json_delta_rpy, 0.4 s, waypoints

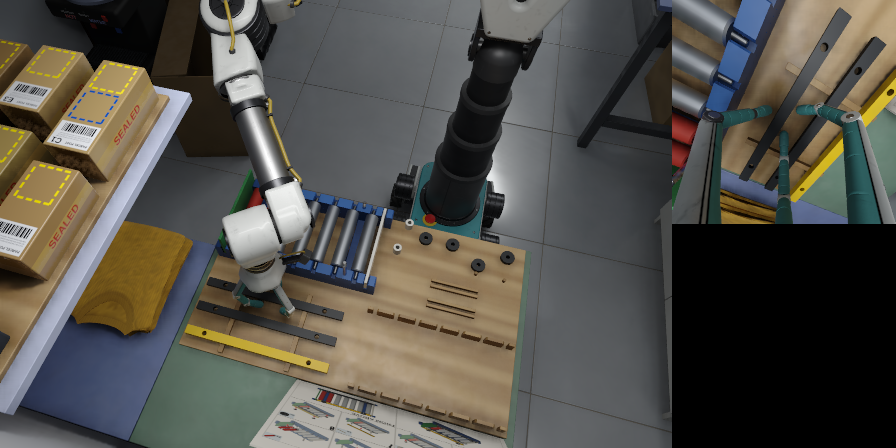R 612 -353 804, 0 0 -100, 100 -1 0, 43, tips 0 -28 200, 24 14 200, -24 14 199. Base. Camera 921 -117 1765, -47 -14 -87, -26 96 -2

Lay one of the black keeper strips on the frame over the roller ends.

{"arm": {"position": {"x": 0.1, "y": 0.0, "z": 0.2}, "grip": 0.16, "thumb": {"thumb_x": 0.0, "thumb_y": 10.3, "thumb_z": -2.0}, "index": {"index_x": -9.7, "index_y": -5.2, "index_z": -2.0}, "middle": {"middle_x": 9.1, "middle_y": -5.2, "middle_z": -2.0}}}
